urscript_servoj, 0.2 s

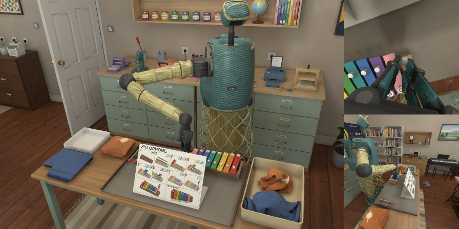R joints 88 72 66 132 72 72 -64, 481 -323 143, 0 0 -100, -80 -60 0, 14. Torso joints 784. Base. Camera 2045 -275 1266, -87 -7 -48, -5 100 -5
servoj([1.5375, 1.2531, 1.1455, 2.2977, 1.2598, 1.2526, -1.1196])
rq_move(224)
set_torso([0.784])
set_base([0.000, 0.000, 0.0000])

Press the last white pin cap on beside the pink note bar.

servoj([1.5152, 1.1894, 1.1486, 2.3130, 1.2347, 1.2499, -1.0776])
rq_move(255)
